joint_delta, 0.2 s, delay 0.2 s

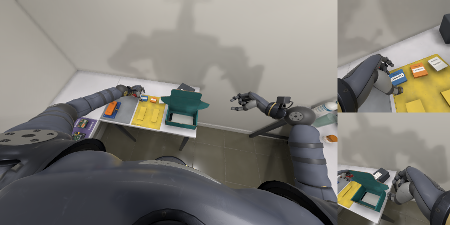R joints -3 42 5 115 74 -61 24, 472 -239 289, -2 71 -71, 100 3 0, 18, tips 15 24 124, 16 70 125, 6 44 75, -10 40 66, -22 39 60. L joints 33 47 -61 68 56 -23 34, 582 322 46, 2 -29 -96, -99 -10 1, 48, tips 15 -3 125, 15 -89 125, 6 -44 74, -10 -40 66, -22 -39 59. Torso joints 878. Base. Head 12 62. Camera 113 14 767, 45 10 -89, 21 -98 0

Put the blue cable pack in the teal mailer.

R500500500500500500500499t500500500i500500500m500500499r500500500l501500500 L516465459424555547449493t500495500i500503500m501500500r500500500l500500500 B500500500
